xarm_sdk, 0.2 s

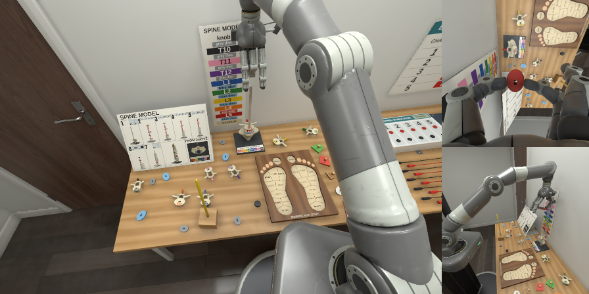R 646 375 434, -2 0 -100, -93 -37 2, 29, tips 0 -27 158, 30 98 175, 0 25 160, -30 98 175. Base. Camera -63 246 858, 59 24 -77, 28 -96 -8
arm.set_servo_cartesian([645.8, 375.3, 434.3, 179.0, 0.1, -68.3])
arm.set_gripper_position(164)
arm.move_thumb(0.0, -27.4, 158.0)
arm.move_index(30.3, 97.5, 174.9)
arm.move_middle(0.0, 25.3, 159.9)
arm.move_ring(-30.3, 97.8, 175.3)
base.move(0.0, 0.0, 0.0)

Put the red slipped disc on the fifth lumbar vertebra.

arm.set_servo_cartesian([646.0, 375.4, 434.0, 178.9, 0.1, -68.3])
arm.set_gripper_position(81)
arm.move_thumb(0.0, -24.5, 157.0)
arm.move_index(30.3, 97.6, 174.8)
arm.move_middle(0.0, 20.5, 158.2)
arm.move_ring(-30.3, 97.4, 175.4)
